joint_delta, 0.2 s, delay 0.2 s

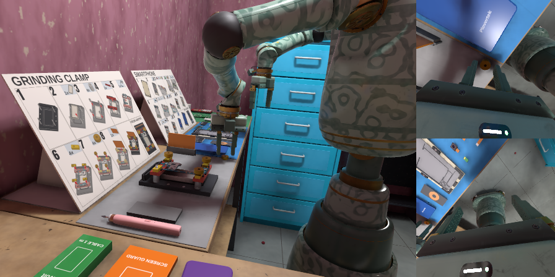R joints 99 14 -115 93 -109 77 -125, 446 -44 149, 0 0 -100, 0 -100 0, 110. L joints 62 60 -96 114 -144 79 -3, 344 284 30, 0 0 -100, -67 -74 0, 37. Torso joints 389. Base. Camera -208 950 310, 67 -70 -27, -71 -70 7

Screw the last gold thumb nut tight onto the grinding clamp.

L484491499480495481505500 B500500500
